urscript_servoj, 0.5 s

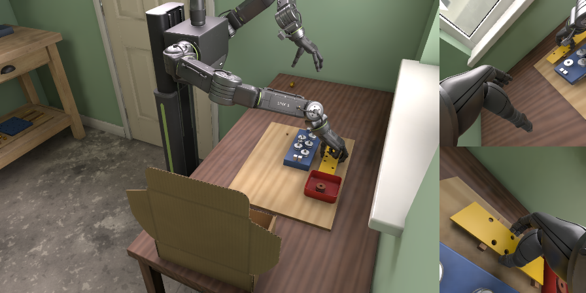R joints 93 33 -112 65 75 -42 45, 699 -225 31, 0 0 -100, 100 1 0, 46, tips 13 9 105, 20 67 105, 5 67 105, -8 33 51, -17 33 47. L joints 131 21 -113 105 88 -68 83, 517 17 245, 0 0 -100, -100 0 0, 81, tips 13 10 103, 18 -89 104, 3 -90 105, -11 -90 102, -24 -88 86. Torso joints 650. Base. Camera 771 -1215 770, -37 71 -60, 90 44 -3
servoj([1.6187, 0.5732, -1.9569, 1.1378, 1.3038, -0.7335, 0.7771]) # right
rq_move(109) # right
set_thumb([0.013, 0.009, 0.105]) # right
set_index([0.020, 0.067, 0.105]) # right
set_middle([0.005, 0.067, 0.105]) # right
set_ring([-0.008, 0.033, 0.051]) # right
set_little([-0.017, 0.033, 0.047]) # right
servoj([2.2837, 0.3630, -1.9772, 1.8253, 1.5338, -1.1862, 1.4571]) # left
rq_move(0) # left
set_thumb([0.013, 0.010, 0.103]) # left
set_index([0.018, -0.089, 0.104]) # left
set_middle([0.003, -0.090, 0.105]) # left
set_ring([-0.011, -0.090, 0.102]) # left
set_little([-0.024, -0.088, 0.086]) # left
set_torso([0.650])
set_base([0.000, 0.000, 0.0000])

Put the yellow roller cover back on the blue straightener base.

servoj([1.7149, 0.6235, -1.9795, 1.2553, 1.3139, -0.7907, 0.8157]) # right
rq_move(156) # right
set_thumb([0.015, 0.039, 0.098]) # right
set_index([0.019, 0.051, 0.102]) # right
set_middle([0.005, 0.051, 0.101]) # right
set_ring([-0.009, 0.034, 0.048]) # right
set_little([-0.017, 0.033, 0.045]) # right
servoj([2.2835, 0.3633, -1.9786, 1.8296, 1.5308, -1.1849, 1.4619]) # left
set_torso([0.652])
set_base([0.000, 0.000, 0.0003])
